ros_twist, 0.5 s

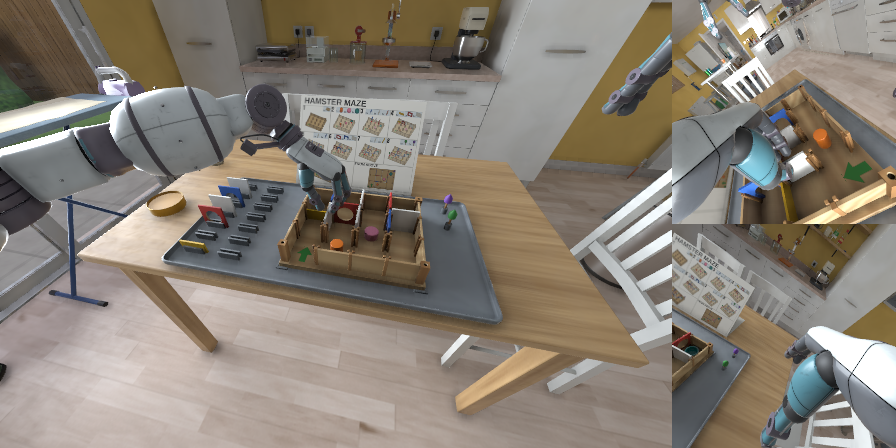R 693 -351 367, 0 0 -100, 100 0 0, 119, tips 21 -14 152, 30 130 154, 6 130 155. L 723 140 112, 0 -8 -100, 0 100 -8, 12, tips 21 -42 153, 29 -75 154, 6 -75 154. Base. Head 12 42. Camera 262 17 476, 73 15 -67, 21 -98 0

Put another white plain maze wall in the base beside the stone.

right_twist: {linear: {x: 0.000, y: 0.000, z: 0.000}, angular: {x: 0.00, y: 0.00, z: 0.00}}
right_gripper: {position: 0.119}
right_thumb: {thumb_x: 0.000, thumb_y: 0.000, thumb_z: 0.000}
right_index: {index_x: 0.000, index_y: 0.000, index_z: 0.000}
right_middle: {middle_x: 0.000, middle_y: 0.000, middle_z: 0.000}
left_twist: {linear: {x: 0.043, y: 0.123, z: 0.037}, angular: {x: 0.02, y: 0.01, z: 0.60}}
left_gripper: {position: 0.013}
left_thumb: {thumb_x: 0.000, thumb_y: 0.000, thumb_z: 0.000}
left_index: {index_x: 0.000, index_y: 0.000, index_z: 0.000}
left_middle: {middle_x: 0.000, middle_y: 0.000, middle_z: 0.000}
cmd_vel: {linear: {x: 0.000, y: 0.000}, angular: {z: 0.000}}
head: {pan: 0.00, tilt: 0.00}
